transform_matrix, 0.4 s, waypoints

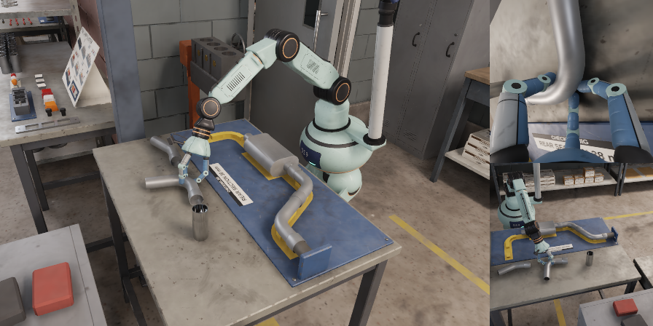R 680 153 9, 45 30 -84, -71 -45 -54, 29, tips 0 -34 146, 12 12 141, -12 11 141. Base. Camera 1057 1158 748, -43 -73 -53, -87 49 4
matrix: 0.539 -0.714 0.447 0.680 -0.842 -0.446 0.303 0.153 -0.017 -0.540 -0.841 0.009; gripper: 0.029; thumb: 0.000 -0.034 0.146; index: 0.012 0.012 0.141; middle: -0.012 0.011 0.141
base: 0.000 0.000 0.000

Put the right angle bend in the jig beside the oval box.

matrix: 0.539 -0.716 0.444 0.662 -0.842 -0.447 0.302 0.135 -0.018 -0.537 -0.844 0.037; gripper: 0.014; thumb: 0.000 -0.001 0.130; index: 0.013 -0.011 0.135; middle: -0.013 -0.011 0.135
